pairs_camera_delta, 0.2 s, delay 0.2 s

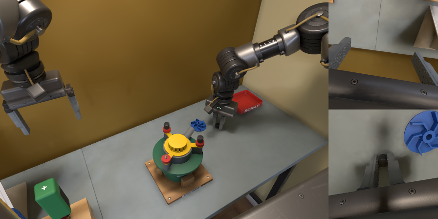R 219 61 854, 4 76 64, -84 -32 43, 16. L -276 29 519, 4 76 65, -91 29 -29, 110. Camera 1432, -4 -76 -65

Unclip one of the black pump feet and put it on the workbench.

R: position x=+0 y=+7 z=+6 rotation rx=+0.1 ry=-0.1 rz=+0.1 grip=-16 | L: position x=+0 y=+0 z=-1
